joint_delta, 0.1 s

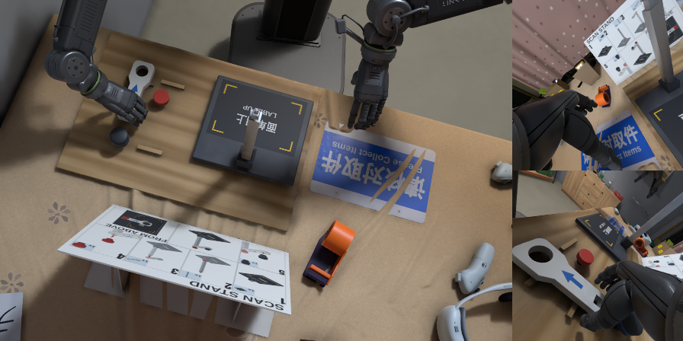R joints 72 55 -93 45 134 -75 -103, 528 -433 40, -1 0 -100, 17 98 0, 54, tips 12 6 104, 18 73 106, 3 72 105, -10 73 102, -23 75 92. L joints 114 30 -111 108 69 -68 85, 543 62 237, 0 0 -100, -100 0 0, 81, tips 13 10 103, 18 -89 104, 3 -90 105, -11 -90 102, -24 -88 86. Torso joints 665. Base. Camera 1013 -186 1164, -31 6 -95, -8 99 9

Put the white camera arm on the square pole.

R499499500501500502500493t501506500i500496500m500495500r500495500l500495500 B500500500
